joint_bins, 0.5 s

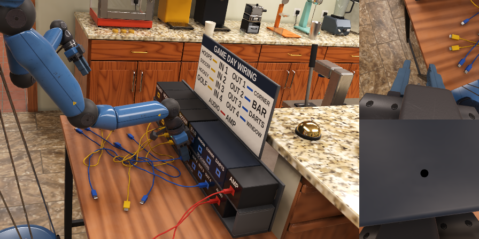R joints -10 26 67 -4 -69 10, 671 -129 863, 40 0 -92, 0 -100 0, 28. L joints 57 2 118 40 -112 -65, 382 439 992, 52 -29 -81, -46 -89 2, 34. Torso joints 738. Base. Camera 81 -1300 1662, 38 81 -44, 92 -36 14

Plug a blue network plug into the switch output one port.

126 118 180 132 87 117 75 129 128 129 128 128 128 92 128 128 128 128
